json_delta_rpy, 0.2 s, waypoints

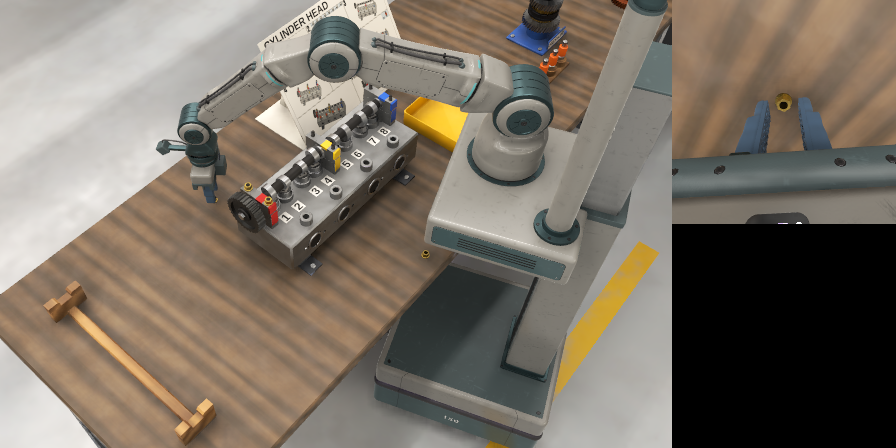R 681 208 30, 0 -1 -100, 34 -94 0, 27. Base. Camera 25 1101 1312, 22 -57 -80, -93 -36 0

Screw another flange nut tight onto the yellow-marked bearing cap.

{"arm": {"position": {"x": -0.7, "y": 0.5, "z": -12.4}, "rotation": {"roll": 0.0, "pitch": 0.0, "yaw": 1.2}}, "base": {"forward": 0.1, "left": 0.0, "turn_left": 0.0}}
